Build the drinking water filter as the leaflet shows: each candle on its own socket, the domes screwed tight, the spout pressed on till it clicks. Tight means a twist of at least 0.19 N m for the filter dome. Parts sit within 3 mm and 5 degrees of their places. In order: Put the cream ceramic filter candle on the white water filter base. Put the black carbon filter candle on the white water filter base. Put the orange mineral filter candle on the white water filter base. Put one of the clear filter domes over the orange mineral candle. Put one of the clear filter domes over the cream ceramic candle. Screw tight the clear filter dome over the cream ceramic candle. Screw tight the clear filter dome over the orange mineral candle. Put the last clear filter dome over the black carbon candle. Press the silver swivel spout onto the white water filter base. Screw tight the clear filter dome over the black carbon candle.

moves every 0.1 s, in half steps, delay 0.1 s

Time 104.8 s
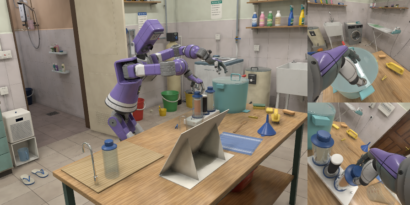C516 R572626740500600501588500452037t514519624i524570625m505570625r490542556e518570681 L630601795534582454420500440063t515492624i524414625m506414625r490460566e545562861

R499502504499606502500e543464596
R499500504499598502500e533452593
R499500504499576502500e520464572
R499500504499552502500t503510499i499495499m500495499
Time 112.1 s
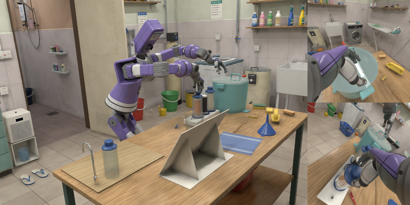C516 R572626741500600499551501586056t515511624i524582625m506583625r490540566e508571669 L629601795534582454420500440063t515492624i524414625m506414625r490460566e545562861

R499500502500464500500t500503500r500500501
R500502500t500504500i500495500m500496500
Rt500499500i500495500m500496500r500500501
R500502500500500500500t500499500i500495500m500496500
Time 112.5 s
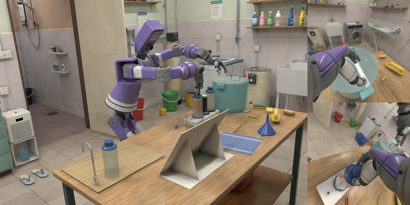C516 R572626741500600500524500597047t515517624i524578625m506579625r490540566e511577672 L630601795534582454420500440063t515492624i524414625m506414625r490460566e545562861

R500504500i500496500m500496500
Ri500496500m500496500
Ri500496500m500496500
Ri500501500m500496500
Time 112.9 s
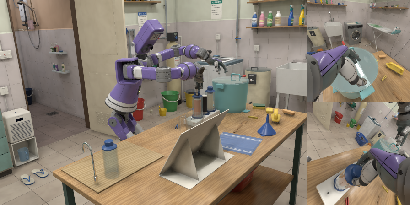C516 R572627741500600500524500597042t515516624i524573625m506573625r490540566e511577672 L630601795534582454420500440063t515492624i524414625m506414625r490460566e545562861

Rm500496500
Rt500506500i499497500m500498500r500500499
Rt501515498i499492499m500495498r500500497
R499500497t501522496i499488498m500491497
Rr500500497
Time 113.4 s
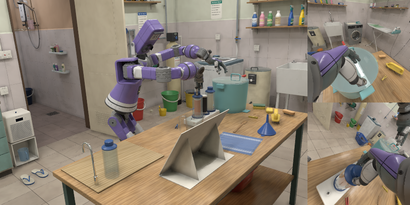C516 R572627741500600500524500597038t515519624i524572625m506571625r490540564e511577672 L630601795534582454420500440063t515492624i524414625m506414625r490460566e545562861

Rt501515497i499491498m500492497r500500497
Rt501514497r500500497
Rt501513498m499493498r500500497
R500500500500508500500t502520496i498489498m499490497r500501497
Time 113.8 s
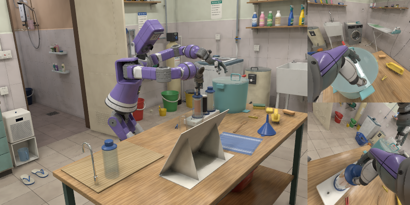C516 R572627741500600500524500597037t515519624i524572625m507571625r490540561e511577672 L630601795534582454420500440063t515492624i524414625m506414625r490460566e545562861

R501500498500528500500t502527492i498485496m499487495
R499500497500548500500t502521495i499488497m500490497r500501498
R499500497500566500500r500501498
R500500500500576500500t502524494i498486497m500488496
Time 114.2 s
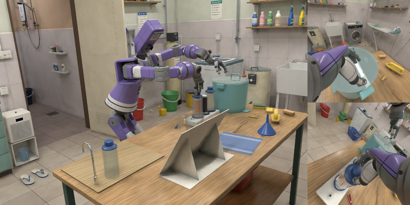C516 R572627740500600500547500588037t515520624i524572625m506571625r490541558e508575670 L629601795534582454420500440063t515492624i524414625m506414625r490460566e545562861

R498500499500580500500t503528492i498484496m500486495r500501499
R498500499500578500500r500501499e498500499
R500500500500582500500e512522508
R500500500500592500500
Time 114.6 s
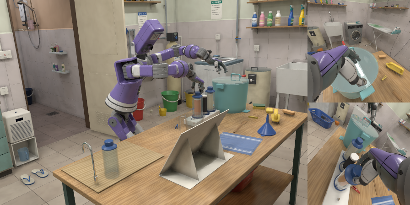C516 R572627740500600500588500547036t515520624i524572625m507571625r490543556e506570668 L630601795534582454420500440063t515492624i524414625m506414625r490460566e545562861

R499500502500600500500m499486495
R499500502498604499500
R501500503498604499500e557492569
R501500503499606502500e558482581
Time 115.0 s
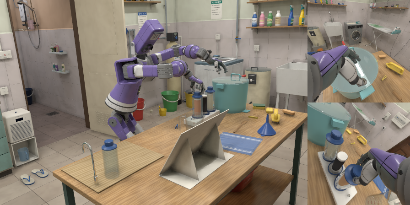C516 R572627740500600501597500477036t515520624i524571625m507571625r490543556e513572675 L629601795534582454420500440063t515492624i524414625m506414625r490460566e545562861

R501500503499600502500e551484581
R499500502497582501500e539478573
R499500502497560501500t509529492e525472556
R498500499499532502500
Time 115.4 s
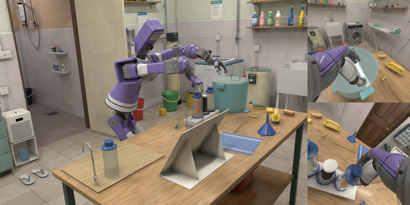C516 R572627740501600500564500423036t509520624i525570625m507572625r490543556e524569691 L630601795534582454420500440063t515492624i524414625m506414625r490460566e545562861

Rt513529492i497486496m499485495
hold
Rt514529492
R500498500500506500500
